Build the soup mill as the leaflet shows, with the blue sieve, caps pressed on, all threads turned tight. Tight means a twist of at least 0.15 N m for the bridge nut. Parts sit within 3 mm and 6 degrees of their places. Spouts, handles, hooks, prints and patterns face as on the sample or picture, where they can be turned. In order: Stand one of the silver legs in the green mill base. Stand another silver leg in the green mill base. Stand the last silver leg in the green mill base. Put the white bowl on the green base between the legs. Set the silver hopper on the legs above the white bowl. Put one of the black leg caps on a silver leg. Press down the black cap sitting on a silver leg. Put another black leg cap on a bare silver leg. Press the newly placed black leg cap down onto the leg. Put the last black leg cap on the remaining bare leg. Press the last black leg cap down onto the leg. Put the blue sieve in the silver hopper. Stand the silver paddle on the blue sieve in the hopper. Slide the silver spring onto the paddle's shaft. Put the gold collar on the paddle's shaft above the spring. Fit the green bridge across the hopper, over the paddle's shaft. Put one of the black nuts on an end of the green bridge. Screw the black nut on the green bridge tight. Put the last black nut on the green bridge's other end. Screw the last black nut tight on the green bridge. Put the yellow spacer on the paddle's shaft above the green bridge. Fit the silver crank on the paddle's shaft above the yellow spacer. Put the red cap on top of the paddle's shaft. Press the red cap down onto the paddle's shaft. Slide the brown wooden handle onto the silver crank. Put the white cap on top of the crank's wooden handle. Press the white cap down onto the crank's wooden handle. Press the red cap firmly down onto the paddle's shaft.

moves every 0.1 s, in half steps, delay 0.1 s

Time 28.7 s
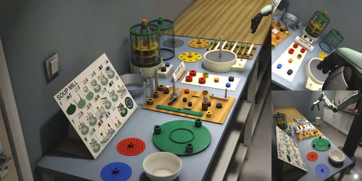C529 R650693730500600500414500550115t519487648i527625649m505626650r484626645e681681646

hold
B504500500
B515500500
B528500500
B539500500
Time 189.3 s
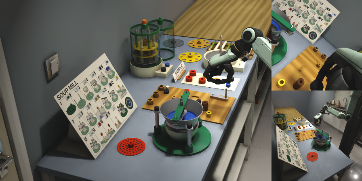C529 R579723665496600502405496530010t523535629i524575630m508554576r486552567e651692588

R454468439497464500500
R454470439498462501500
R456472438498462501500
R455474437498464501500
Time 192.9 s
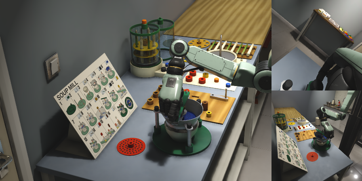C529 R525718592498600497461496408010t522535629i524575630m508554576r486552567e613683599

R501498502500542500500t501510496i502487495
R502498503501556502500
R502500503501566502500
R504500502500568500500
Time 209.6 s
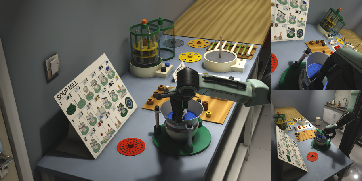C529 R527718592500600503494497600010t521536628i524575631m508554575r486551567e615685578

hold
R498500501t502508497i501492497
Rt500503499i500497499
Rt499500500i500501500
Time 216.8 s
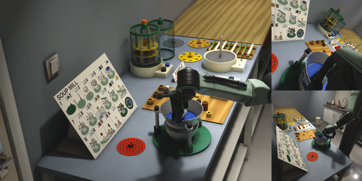C529 R527718592500600503494497600011t522535629i524577631m508554575r486552567e615685578

R498500501500458500500t500498499i500500499
R500500503500436500500t500496500i500503499
R501498504500428500500t500496500
R500498503498428501500t500498500m500500501r500499501
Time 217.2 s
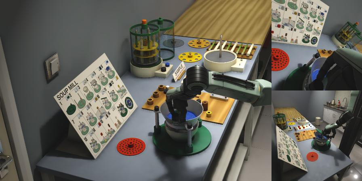C529 R527718593499600503459497591015t522532628i524579630m508554575r486552567e622687580

R498500501498432501500t500501500i499501500m500499507r500498506
R497500502500434503500r500496508
R497500502500436503500m500500507r500498509
R498500501498440501500m500500507r500499506
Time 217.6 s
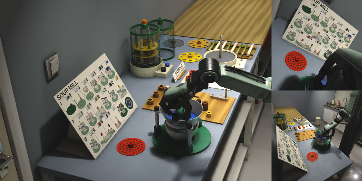C529 R526718593498600502419498558016t522532629i523580630m508553582r486549573e634690585

R498500501498442501500m500500507r500500504
R498498501500444503500r500500503
R498500501498446501500
R497502500500446500500
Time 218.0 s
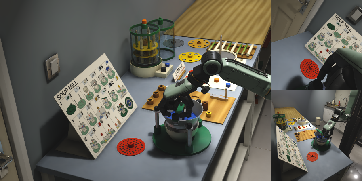C529 R526718593497600500402497518015t522532629i523580630m508553589r486548579e639691587

R497500500500446500500
R497500500500444500500
R497500500498442501500
R498500501499440498500
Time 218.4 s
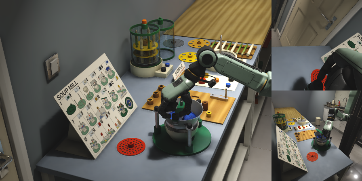C529 R525718593497600500403497475015t522532629i523580630m508553589r486549580e636691589

R497498500499436498500
R497500500499432498500
R499500498500430500500
R499500498500428500500
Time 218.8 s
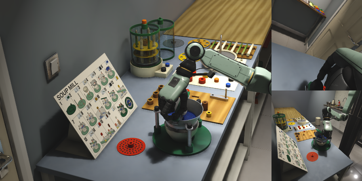C529 R525718592498600498428497431015t522532629i523580630m508553589r486549580e625688594

R499500498499428498500
R499500498499442498500
R499500498500472497500
hold
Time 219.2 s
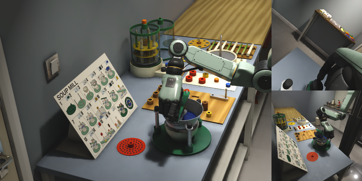C529 R525718592499600497467497406015t522532629i523580630m508553589r486549580e611683599

hold
hold
hold
Rt500503500i500498500
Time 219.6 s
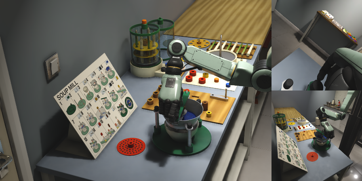C529 R525718592500600497468497405015t522532629i523580630m508553589r486549580e610682599

R500502500t500505500i500496501
hold
Rt500499500i500495500
Rt501500499i501498499
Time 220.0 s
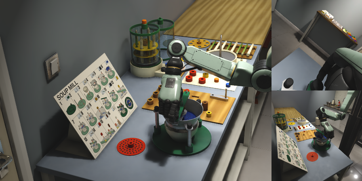C529 R525718592500600497467497405011t522535629i523578631m508553589r486549580e610682599

R500502500500506500500t501505498i501495497m500500497r500500497
R501502502500530500500t502511496i502492496m500500496r500500496
R502500503500558500500i501491496
R502498503501570502500t501511496i501490496m500500496r500500497
